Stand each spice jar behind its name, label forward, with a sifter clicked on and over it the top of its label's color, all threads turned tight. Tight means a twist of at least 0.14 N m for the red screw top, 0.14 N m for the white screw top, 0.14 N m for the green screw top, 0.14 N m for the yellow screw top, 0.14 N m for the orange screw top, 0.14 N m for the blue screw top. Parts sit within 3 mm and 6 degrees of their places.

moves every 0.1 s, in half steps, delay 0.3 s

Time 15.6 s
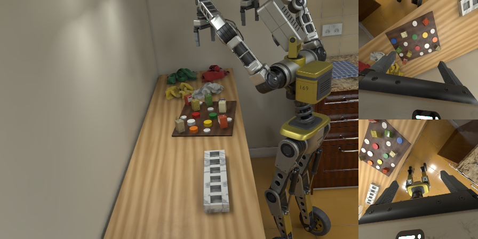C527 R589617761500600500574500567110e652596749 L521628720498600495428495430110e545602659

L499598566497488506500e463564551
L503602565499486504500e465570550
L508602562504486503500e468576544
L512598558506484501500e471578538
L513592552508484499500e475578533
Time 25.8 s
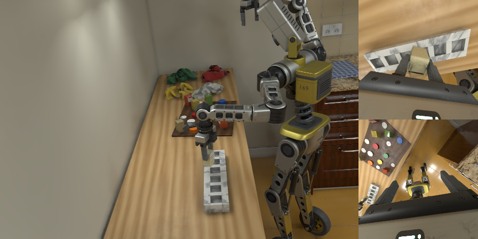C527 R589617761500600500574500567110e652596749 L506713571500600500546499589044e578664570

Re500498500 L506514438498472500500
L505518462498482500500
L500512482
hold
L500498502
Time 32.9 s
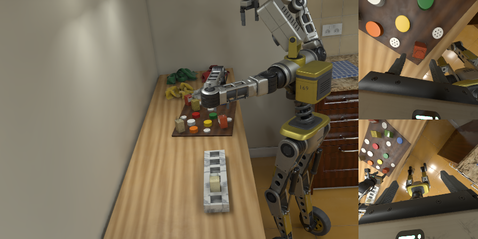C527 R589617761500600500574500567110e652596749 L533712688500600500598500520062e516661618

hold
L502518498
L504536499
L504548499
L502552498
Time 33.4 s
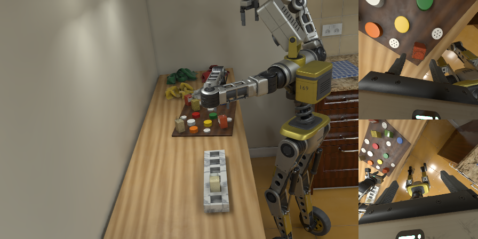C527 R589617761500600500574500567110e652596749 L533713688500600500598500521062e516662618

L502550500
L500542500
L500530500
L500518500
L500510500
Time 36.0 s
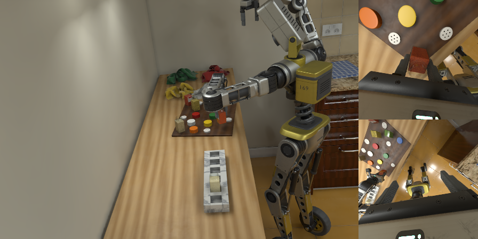C527 R589617762500600500574500567110e652596749 L531720682500600500593500537044e518664613

L462496392498408500500e583492412
L466494392498406500500e587498425
L468494395498406500500e588498435
L472496393498406500500e586496447
L478496392498406500500e582496459
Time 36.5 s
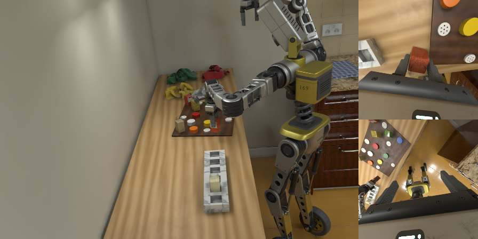C527 R589617761500600500574500567110e652596749 L520718655500600500537499593044e537661587

L482496393500406500500e581494467
L486496395500408502500e578496472
L490494396498408500500e569498479
L496494397498408500500e562496486
L499496401498412500500e560496488
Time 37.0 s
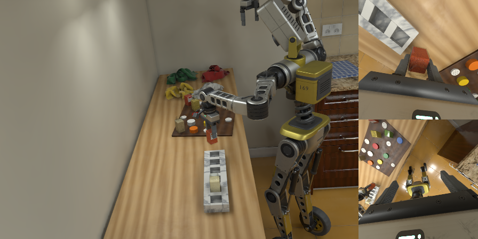C527 R589617761500600500574500567110e652596749 L514717626500600501450499587044e561660574

L501498415498424500500e547496492
L503502432500440500500e533502496
L503514452500458500500
L502520470500472500500
L502514486498486500500
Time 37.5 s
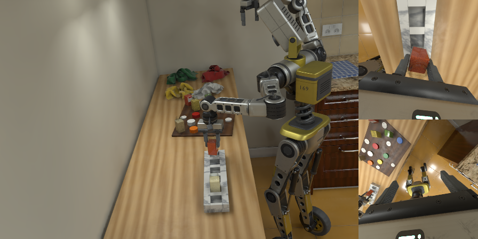C527 R590617761500600500574500567110e651596749 L513716600500600500403500525044e577659570

L501504496
hold
hold
L500502502
L498506502500502500500
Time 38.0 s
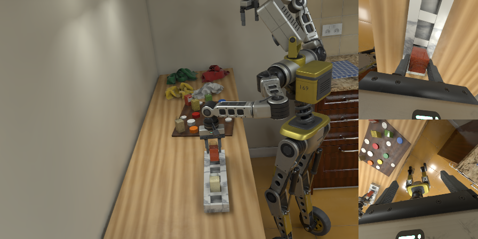C527 R589617761500600500574500567110e652596749 L514720594500600500400500507044e581660569

L498508502
L500510500
L500510500
L500510500
L500510500
L500510500
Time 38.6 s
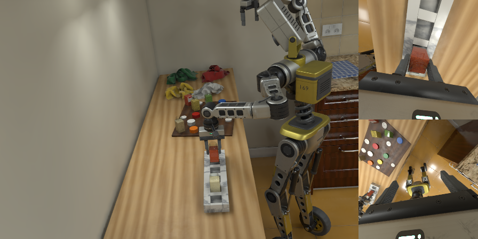C527 R589617761500600500574500567110e652596749 L513722595500600500400500508044e580660569

L500508502
L500510500
L500510500
L500510500
L500510500
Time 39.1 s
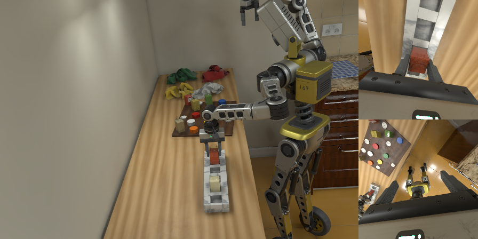C527 R589617761500600500574500567110e652596749 L513725595500600500400500508044e580660569

L500510500
L500510500
L500508500
L500510500e500510500
hold
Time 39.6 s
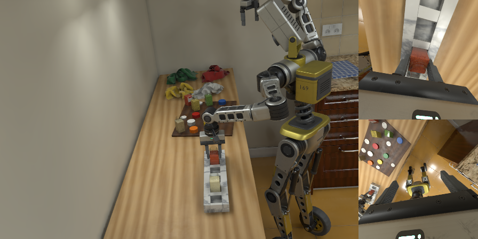C527 R589617761500600500574500567110e652596749 L513728595500600500400500508044e580661569

L498500500
hold
L500500500
hold
hold
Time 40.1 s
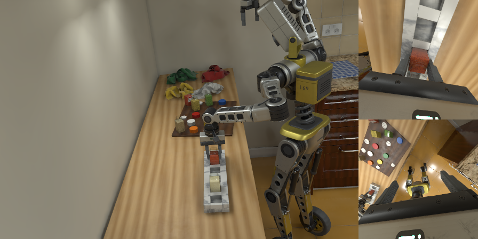C527 R590617762500600500574500567110e652596749 L513728595500600500400500508044e580662569

hold
L500502500500500500515
hold
hold
L500500500
L502494500
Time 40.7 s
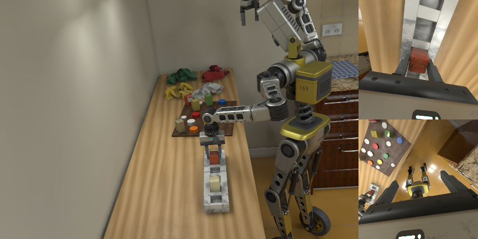C527 R589617761500600500574500567110e651596749 L513728595500600500400500508044e580662569

L502472500
L500448500500500500503
L497428504500502500500
L497420508
L491436523500508500500
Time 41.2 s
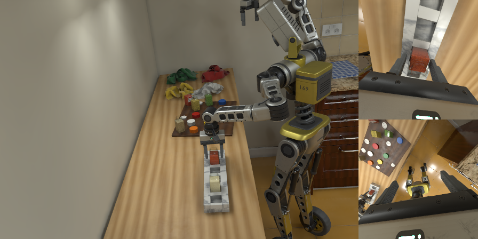C527 R589617761500600500574500567110e651596749 L513726595500600500400500508059e580661569

L480460544500514500500
L468482574500524500500e438502508
L459494597500532500500e411508518
L450500612500536500500e395508528
L448504618500536500500e390508539
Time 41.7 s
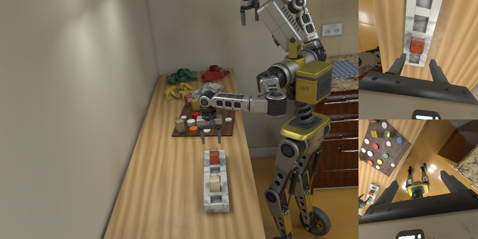C527 R590617761500600500574500567110e651596749 L511709600500600500401500514062e577656570

L447504620502538500500e388508553
L449504622502540500500e393512562
L449504622500540500500
L447504622500538500500
L447504620500538500500
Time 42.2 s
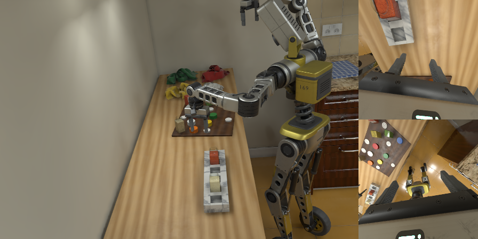C527 R589617761500600500574500567110e652596749 L498708630500600500411500546062e549658579

L449502620502538502500
L449502620502538502500
L450504616500538500500
L456506601500534500500
L462506584502526502500e473500583
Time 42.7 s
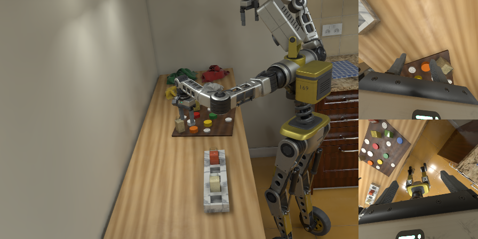C527 R589617761500600500574500567110e652596749 L484709663500600500434501575062e524662603

L472510559502518502500
L481514538502512502500
L492512517500506502500
hold
hold
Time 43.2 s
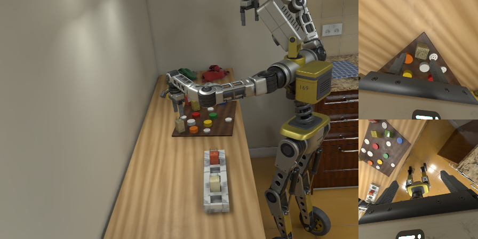C527 R589617762500600500574500567110e652596749 L474711688501600500457500590062e513664628

hold
L500518500
L502538500500498500500
L504550499500496500500
L504552499
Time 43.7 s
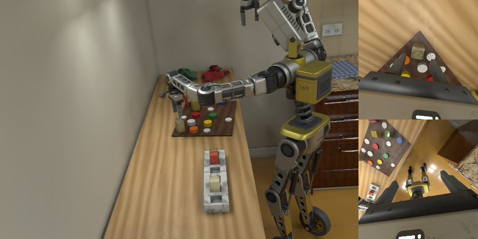C527 R589617761500600500574500567110e652596749 L473712690500600500459500591062e513665631

L502548498
L500540500
L500530500
L500520500
L500512500
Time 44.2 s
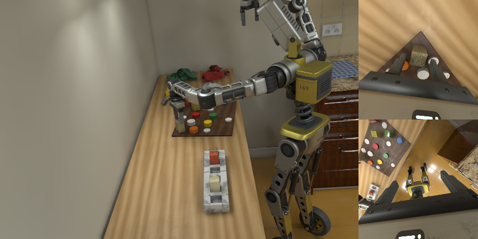C527 R589617761500600500574500567110e652596749 L473725690500600500458500591062e513669630

L500506500
hold
L500500500500500500460
L500500500500500500460
L500500500500500500460
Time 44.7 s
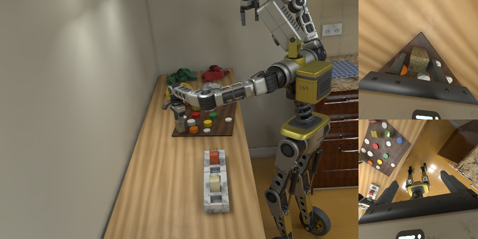C527 R589617761500600500574500567110e652596749 L473730690500600500457500591062e513670630

L500500500500500500490
L500500500500500500490
L500500500500500500490
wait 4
L500476498
L503452494500504500500
L508442483500514500500
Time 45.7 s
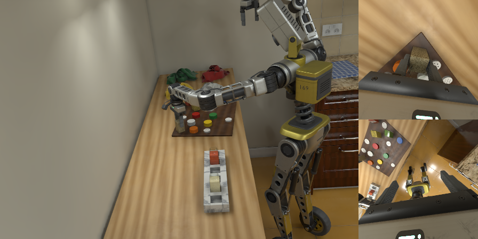C527 R589617761500600500574500567110e652596749 L473730690500600500458500591044e513670630

L519446464500526500500
L533456438500546498500
L546464415500564498500
L552468400500576500500
L557468395500582500500
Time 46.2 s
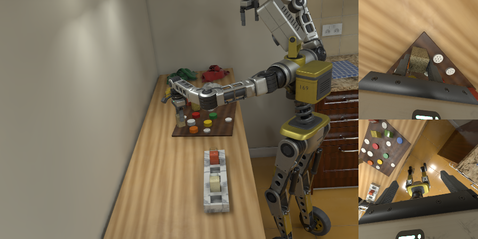C527 R589617762500600500574500567110e652596749 L476718684500600500471500596044e514667625

L557468391500582498500
L557466391500582498500
L557466391498584498500e580482414
L559466393498584500500e589492421
L559466393500584498500e599496427
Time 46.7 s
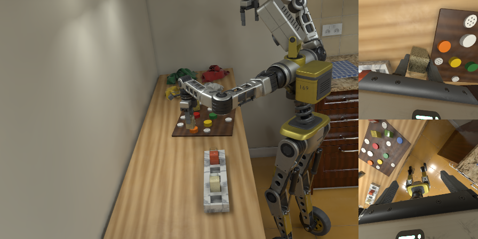C527 R589617761500600500574500567110e652596749 L491709657500600501542500591044e527661598

L557466393500582498500e601496439
L552470398500578498500e602490449
L549476408500572500500e600472463
L539490425500558500500e586466475
L530508442498544500500
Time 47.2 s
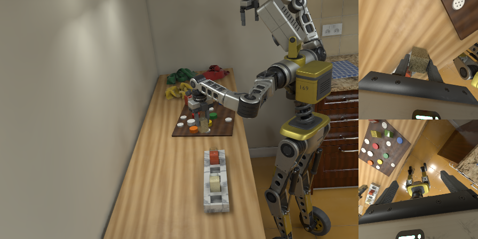C527 R589617761500600500574500567110e652596749 L506700628500600500594500535044e552658577

L517538464498528500500
L508564483500514500500
L503574494500506500500
L502572498
L500558500e494510501
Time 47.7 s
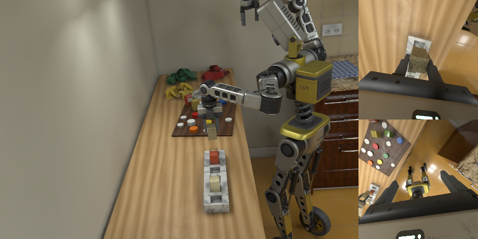C527 R589617761500600500574500567110e652596749 L514704612500600500600500493044e573654571

L500540500e494512501
L500520500
hold
hold
hold
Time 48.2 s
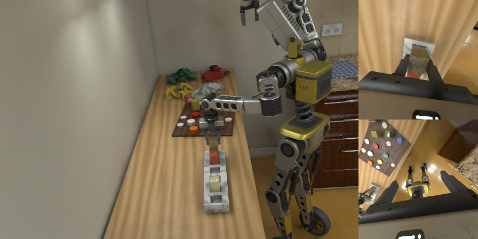C527 R589617761500600500574500567110e652596749 L515720611500600500600500492044e574656570

L500502500
L500506500
L498508500
L498510500
L500510500
L502510500
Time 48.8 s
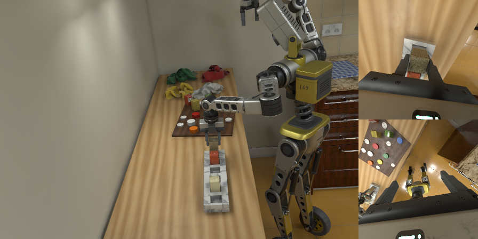C527 R589617761500600500574500567110e652596749 L515720611500600500600500492044e573656570

L500510500
L500510500
L500510502
L500510502
L500510502
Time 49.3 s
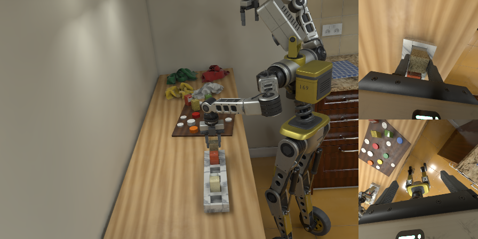C527 R589617761500600500574500567110e652596749 L515723611500600500600500492044e573656571

L502510502
L502510502
L500510502
L500510502
L500510502
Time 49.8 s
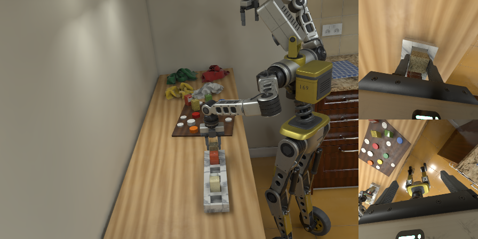C527 R589617761500600500574500567110e652596749 L515726611500600500600500492044e572656571

L500512502
L500500500
hold
L500500502
hold
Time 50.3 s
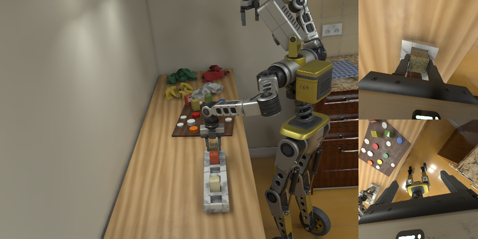C527 R590617761500600500574500567110e652595749 L514728611500600500600500492044e572656571

hold
hold
L500500502500500500515
hold
hold
hold
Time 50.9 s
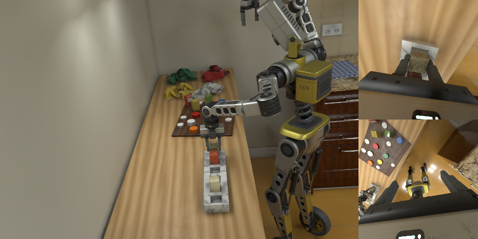C527 R589617761500600500574500567110e652596749 L514728611500600500600500492044e572656571

L500496500
L500474500
L500450500500500500503
L500428502
L495420505e498496502
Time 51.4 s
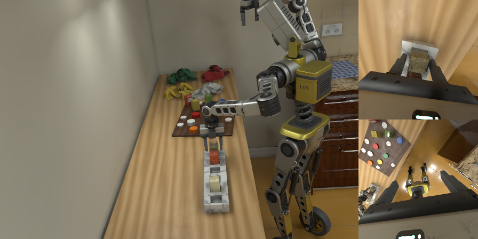C527 R589617761500600500574500567110e652596749 L514727612500600500600500492059e572656571

L485436518500502498500e479502503
L469460536500506498500
L449482562500510500500
L432494582500512500500
L421502592500514500500
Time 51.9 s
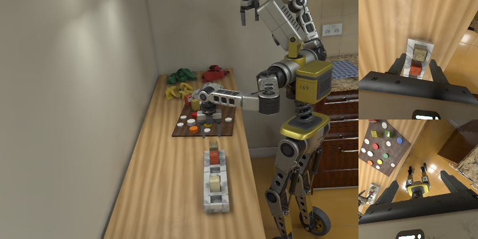C527 R590617761500600500574500567110e652596749 L512709614500600500600500491062e571654571

L418506598500514500500
L418508600500514500500
L418508602500516502500
L416510602502516502500
L416510600502516502500
